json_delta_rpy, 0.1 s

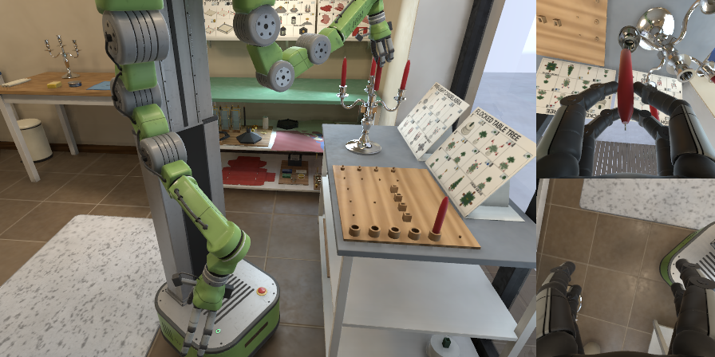R 340 -328 678, -20 -34 -92, -75 66 -8, 126, tips 18 -74 147, 18 74 147, -18 74 147, -18 -74 147. L 288 718 1154, 25 24 -94, -71 71 -1, 15, tips 19 15 146, 18 -16 146, -18 -6 143, -18 7 143. Base. Camera 816 -596 1379, -57 66 -49, 76 65 -1

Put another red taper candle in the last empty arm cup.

{"left": {"position": {"x": 0.2, "y": 0.5, "z": -0.7}, "grip": 0.01}}
